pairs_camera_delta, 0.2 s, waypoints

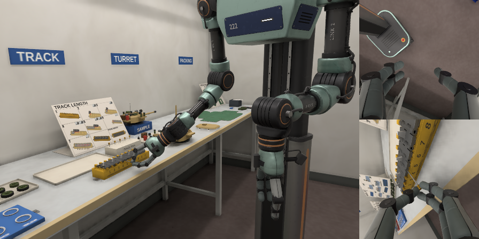R -193 184 1102, -78 61 12, 62 76 19, 0, tips 0 -7 145, 12 9 146, -12 3 145. L 226 211 639, 6 97 22, -6 22 -97, 62, tips 0 40 146, 12 -39 147, -12 -39 147. Base. Camera 441, -3 -98 -20

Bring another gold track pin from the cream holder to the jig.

R: position x=-1 y=+0 z=+1 rotation rx=+0.0 ry=+0.2 rz=-0.1 thumb thumb_x=+0 thumb_y=+5 thumb_z=-3 index index_x=+0 index_y=-9 index_z=-4 middle middle_x=+0 middle_y=-2 middle_z=-1 | L: position x=+0 y=+0 z=+0 grip=-1 thumb thumb_x=+0 thumb_y=+0 thumb_z=+0 index index_x=+0 index_y=+1 index_z=+0 middle middle_x=+0 middle_y=+0 middle_z=+0 | base forward=+0 left=+0 turn_left=+0.0
